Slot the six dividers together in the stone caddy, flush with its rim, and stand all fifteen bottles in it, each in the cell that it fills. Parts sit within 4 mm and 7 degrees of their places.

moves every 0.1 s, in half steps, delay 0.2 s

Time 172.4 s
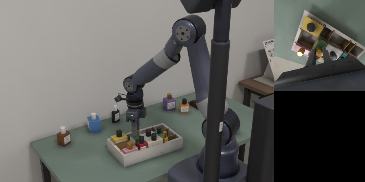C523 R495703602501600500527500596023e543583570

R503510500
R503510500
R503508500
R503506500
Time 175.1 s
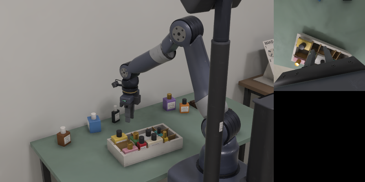C523 R487694627495600503541500591030e540587581

R458502617506520508500
R456506616506520508500
R460508609506518508500
R465512597506516508500
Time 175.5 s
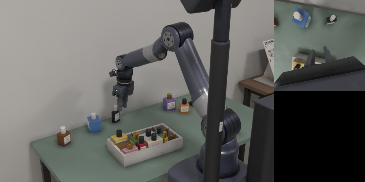C523 R478694653490599507554500584030e533598595

R472516580505512507500
R483518552504510504500
R490516526
R495510512503502503500
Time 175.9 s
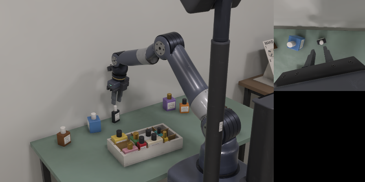C523 R471698673486598511563500578030e528609606

hold
hold
hold
hold
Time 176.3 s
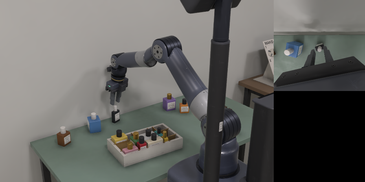C523 R470700676485598513564500577030e528611607

hold
R503498497
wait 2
R501506499500498500500
R501518499500496500500
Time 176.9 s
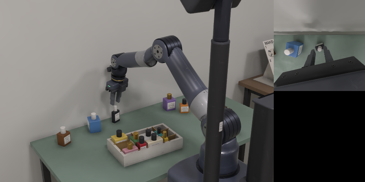C523 R470700676485598513564499577030e528610606

R503528497500496500500
R503532497
R501526499500498500500
R501518499
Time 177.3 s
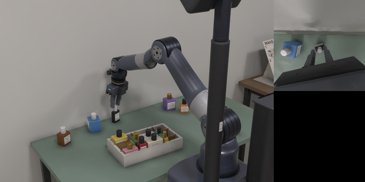C523 R470706675485598512562499578030e527612608

R503508500
hold
hold
R501498499500500500470
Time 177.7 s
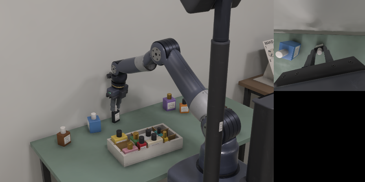C523 R470708675485598512562499579030e526613608

hold
hold
hold
hold
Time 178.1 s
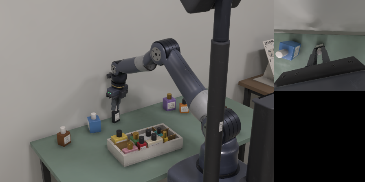C523 R470708675485598512562499579015e526614608

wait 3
R503484500
R505466497501498501500
R521446479501486501500
R540434458500472500500
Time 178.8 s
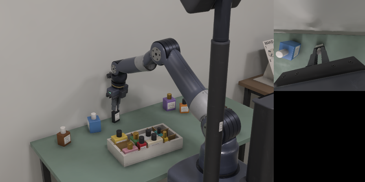C523 R470705675485598513561499579015e527612607

R560436438499456499500
R575452425499446499500
R583464416499440499500
R585472413499438499500
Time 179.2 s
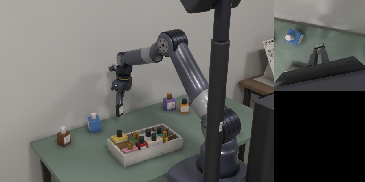C523 R479694665483598509540499592015e538597597

R584482414499438499500
R582490413499438499500
R581496417499442499500
R577502422500444500500
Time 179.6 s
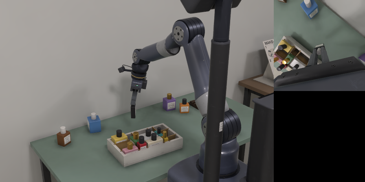C523 R497689646481598500495499600015e550585585

R565508435500452500500
R549514450499464499500
R529518470499480499500
R513518488499492499500
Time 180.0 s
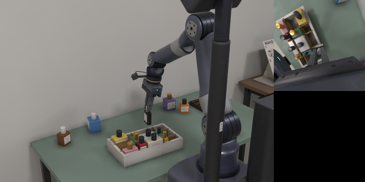C523 R513690629483598492455499589015e558581576

R505510497
hold
hold
hold
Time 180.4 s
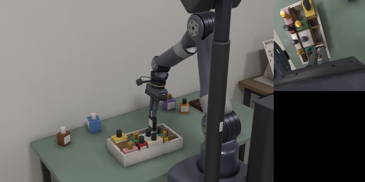C523 R514693627483598491452500588015e558581577

R500502500
R501504501499500501500
R504508501
R503510500499500501500
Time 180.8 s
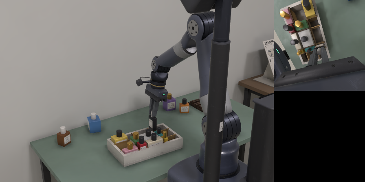C523 R514693627483598491452500588015e557581577

R500510500
R500510500
R501510499
R501510499
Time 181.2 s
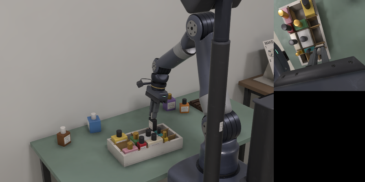C523 R514696627482598490452500588015e557582579

R501510501
R501510501
R501510499
R501510499
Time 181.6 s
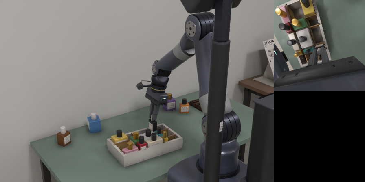C523 R514698627482598490452500588015e556582580

R501510499
R501510501
R501510501
R501510499
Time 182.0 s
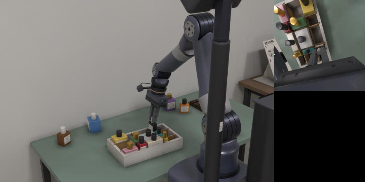C523 R514701627482598490452500588015e555583582

R501510499
R501510499
R503508500
R503506500
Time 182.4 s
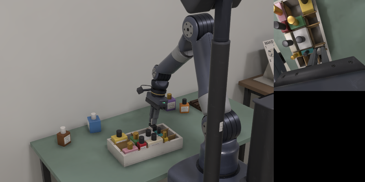C523 R514703627482598490452500588015e554584583

R500506500
hold
hold
hold
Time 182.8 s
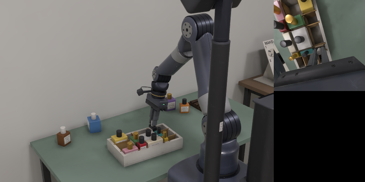C523 R514705627483598490452500588015e553584584

hold
R501500499501500501510
R501500499501500501507
R501498501500500500500
R501498501
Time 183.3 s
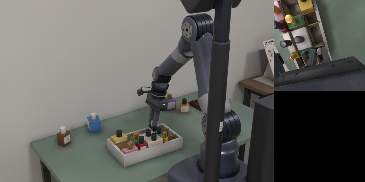C523 R514705627482598491452500588022e553584584

R501496499
R501484499
R500470500
R492458503500504500500
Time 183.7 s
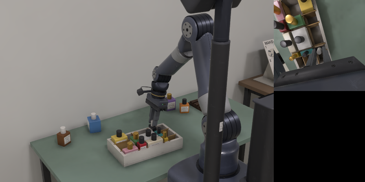C523 R514703627482598490452500588022e554584583

R475454510501510499516
R443458522501524496500
R416470532501536493500
R396480539502542491500
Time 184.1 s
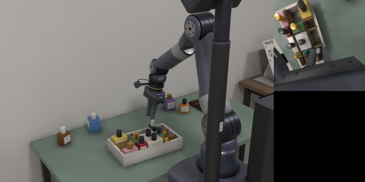C523 R508694630483598493461500592032e554583580

R389486541502544491500
R386492541502546491500
R388498542502546491500
R391502542501546493500
